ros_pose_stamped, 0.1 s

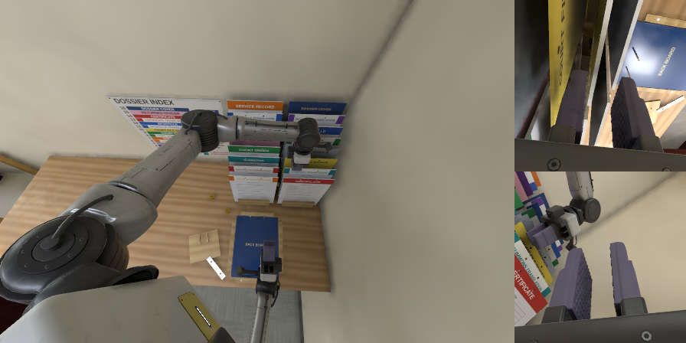R 272 45 303, 55 45 71, -55 -45 71, 20. L 573 159 355, -6 -4 -100, -77 -63 8, 24. Base. Head 42 62. Camera 208 43 951, 35 31 -88, 67 -74 0
right_pose: {position: {x: 0.2721, y: 0.0447, z: 0.3032}, orientation: {x: 0.163, y: 0.346, z: 0.835, w: 0.395}}
right_gripper: {position: 0.0200}
left_pose: {position: {x: 0.5732, y: 0.1587, z: 0.3549}, orientation: {x: 0.903, y: -0.428, z: -0.018, w: 0.033}}
left_gripper: {position: 0.0242}
base: {forward: 0.0000, left: 0.0000, turn_left: 0.000}
head: {pan: 0.732, tilt: 1.081}

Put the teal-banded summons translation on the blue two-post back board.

right_pose: {position: {x: 0.2721, y: 0.0448, z: 0.3032}, orientation: {x: 0.163, y: 0.346, z: 0.835, w: 0.395}}
left_pose: {position: {x: 0.5731, y: 0.1587, z: 0.3489}, orientation: {x: 0.904, y: -0.427, z: -0.016, w: 0.032}}
base: {forward: -0.0001, left: -0.0001, turn_left: 0.000}
